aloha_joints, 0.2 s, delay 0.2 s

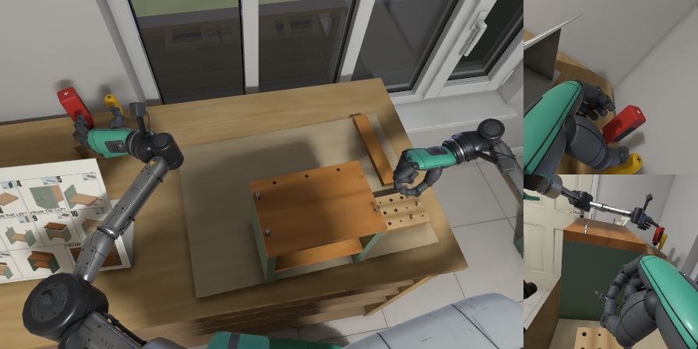R joints 69 35 -57 63 134 -96 -58, 474 -111 156, -52 38 -77, 1 90 44, 0, tips 18 38 106, 20 53 107, 7 45 64, -10 41 58, -22 41 52. L joints 59 69 -57 93 -1 -91 172, 569 594 233, 81 53 -24, 55 -83 0, 54, tips 15 -12 124, 21 -81 126, 4 -82 126, -13 -82 122, -28 -84 110. Torso joints 277. Base. Camera 78 174 880, 50 4 -87, 9 -100 1
[1.034, 1.209, -0.996, 1.620, -0.012, -1.591, 3.007, 0.56, 0.015, -0.012, 0.124, 0.021, -0.081, 0.126, 0.004, -0.082, 0.126, -0.013, -0.082, 0.122, -0.028, -0.084, 0.110, 1.205, 0.612, -1.003, 1.104, 2.335, -1.676, -1.007, 0.00, 0.018, 0.038, 0.106, 0.020, 0.053, 0.107, 0.007, 0.045, 0.064, -0.010, 0.041, 0.058, -0.022, 0.041, 0.052, 0.277, 0.000, 0.000, 0.000]

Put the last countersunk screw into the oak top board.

[1.032, 1.208, -0.998, 1.617, -0.013, -1.590, 3.010, 0.56, 0.015, -0.012, 0.125, 0.021, -0.082, 0.125, 0.004, -0.082, 0.126, -0.013, -0.082, 0.122, -0.028, -0.084, 0.110, 1.117, 0.703, -0.961, 1.227, 2.476, -1.477, -0.764, 0.00, 0.018, 0.042, 0.104, 0.020, 0.050, 0.106, 0.007, 0.045, 0.064, -0.010, 0.042, 0.058, -0.021, 0.040, 0.052, 0.279, 0.000, 0.000, 0.000]
